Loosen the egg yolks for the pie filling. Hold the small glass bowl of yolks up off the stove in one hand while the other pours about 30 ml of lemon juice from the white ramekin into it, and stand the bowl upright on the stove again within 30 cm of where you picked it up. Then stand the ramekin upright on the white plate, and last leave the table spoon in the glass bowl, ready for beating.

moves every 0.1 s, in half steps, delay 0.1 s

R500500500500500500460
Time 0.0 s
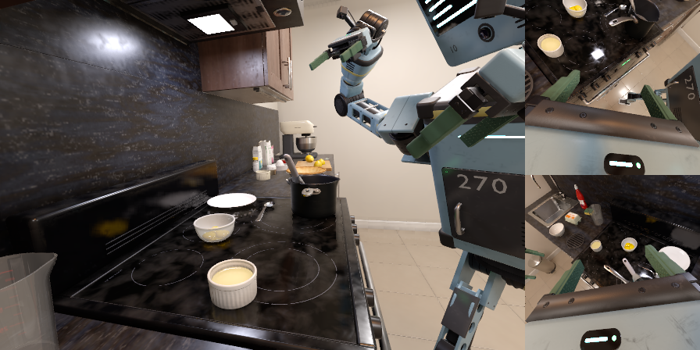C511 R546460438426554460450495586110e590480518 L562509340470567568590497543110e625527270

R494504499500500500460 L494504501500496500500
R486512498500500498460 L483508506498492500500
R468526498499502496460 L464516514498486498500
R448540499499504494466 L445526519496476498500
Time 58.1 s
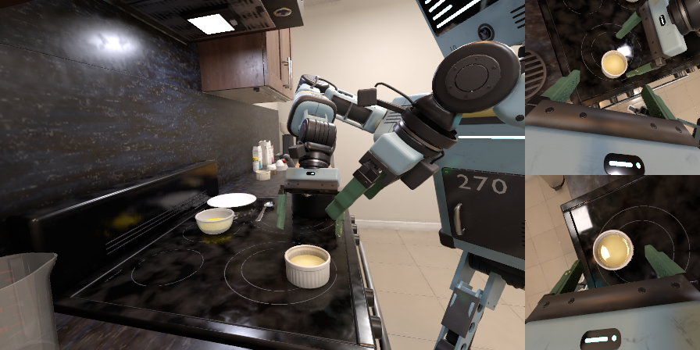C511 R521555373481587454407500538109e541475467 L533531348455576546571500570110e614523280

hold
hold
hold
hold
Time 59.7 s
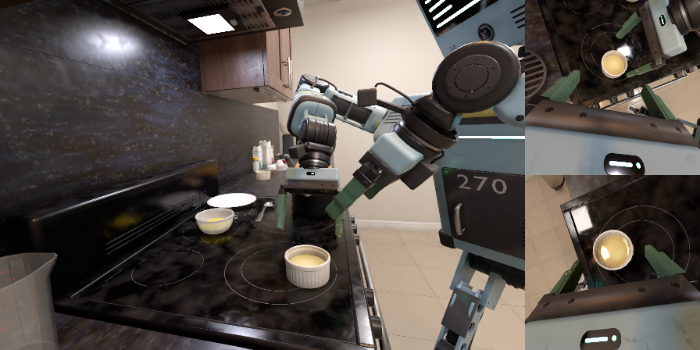C511 R521555373481587454407500538109e541475467 L533531348455576546571500570110e614523280

hold
hold
hold
hold
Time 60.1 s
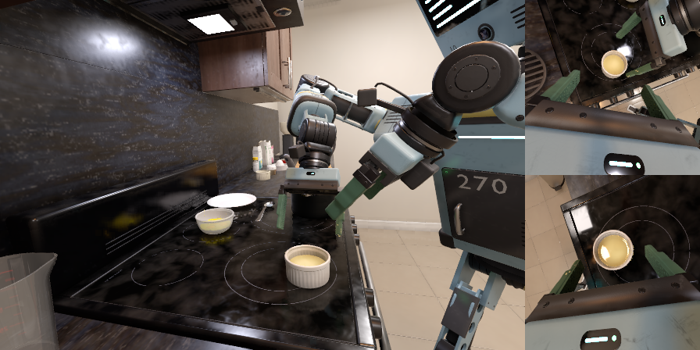C511 R521555373481587454407500538109e541475467 L533531348455576546571500570110e614523280

hold
hold
hold
hold
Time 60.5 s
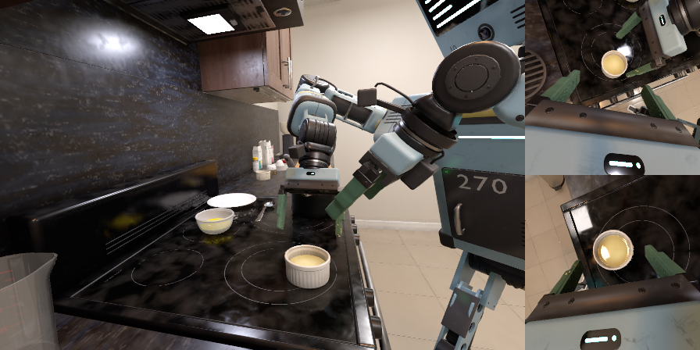C511 R521555373481587454407500538109e541475467 L533531348455576546571500570110e614523280

hold
hold
hold
hold
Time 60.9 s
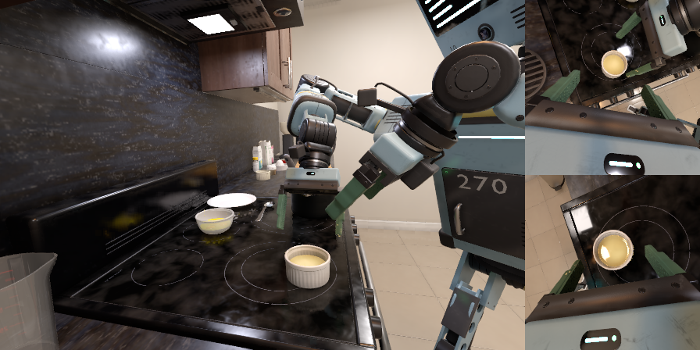C511 R521555373481587454407500538109e541475467 L533531348455576546571500570110e614523280

hold
hold
hold
hold
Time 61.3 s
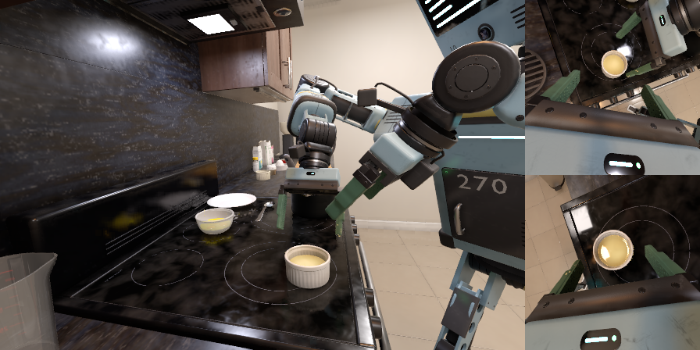C511 R521555373481587454407500538109e541475467 L533531348455576546571500570110e614523280

hold
hold
hold
hold
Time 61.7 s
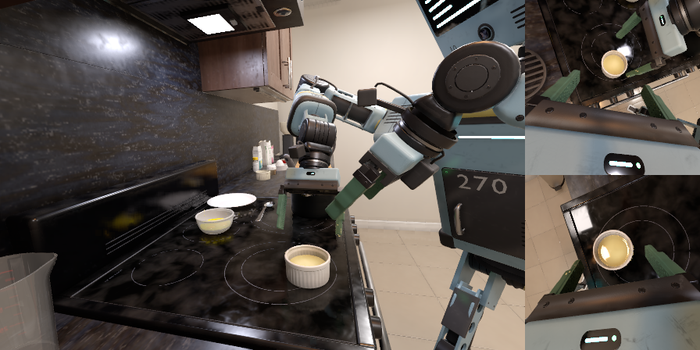C511 R521555373481587454407500538109e541475467 L533531348455576546571500570110e614523280

hold
hold
hold
hold
